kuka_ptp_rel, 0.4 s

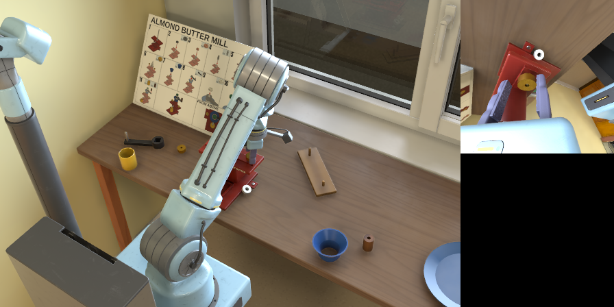R joints 12 42 33 112 -38 46 -111, 505 105 126, -11 6 -99, -71 -70 4, 45. Torso joints 497. Camera -475 -620 1295, 56 46 -68, 58 -81 -7

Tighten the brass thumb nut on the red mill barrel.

PTP_REL {A1 0.21, A2 -0.50, A3 -0.47, A4 0.97, A5 2.31, A6 -3.66, A7 4.55}
GRIP(0.0)
